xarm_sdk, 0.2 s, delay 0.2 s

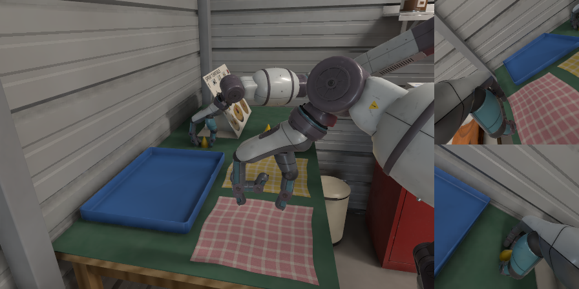R 925 -211 841, 0 0 -100, 99 -14 0, 38, tips 21 30 153, 30 90 155, 6 86 154. L 637 360 973, 0 1 -100, -100 0 0, 35, tips 22 -20 153, 21 -96 155, 9 -55 93. Base. Camera 594 848 1290, 23 -89 -38, -97 -24 -3
right.set_servo_cartesian([924.9, -210.9, 840.8, 179.9, 0.1, 81.8])
right.set_gripper_position(270)
right.move_thumb(21.0, 29.7, 153.3)
right.move_index(29.6, 89.6, 155.2)
right.move_middle(5.9, 86.3, 154.3)
left.set_servo_cartesian([636.9, 360.4, 972.7, 180.0, 0.3, -90.0])
left.set_gripper_position(249)
left.move_thumb(21.5, -20.2, 153.2)
left.move_index(21.3, -96.2, 154.8)
left.move_middle(8.8, -54.7, 92.6)
base.move(0.0, 0.0, 0.0)

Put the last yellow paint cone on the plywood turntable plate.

right.set_servo_cartesian([924.0, -211.1, 837.9, 180.3, 0.3, 81.8])
right.set_gripper_position(143)
right.move_thumb(22.1, 41.3, 151.3)
right.move_index(29.6, 77.4, 153.5)
right.move_middle(5.9, 78.5, 153.4)
left.set_servo_cartesian([637.4, 360.3, 972.8, 180.0, 0.3, -90.0])
left.set_gripper_position(250)
left.move_thumb(21.6, -20.0, 153.2)
left.move_index(21.4, -95.9, 154.1)
left.move_middle(8.8, -54.7, 92.7)
base.move(0.1, 0.0, 0.0)
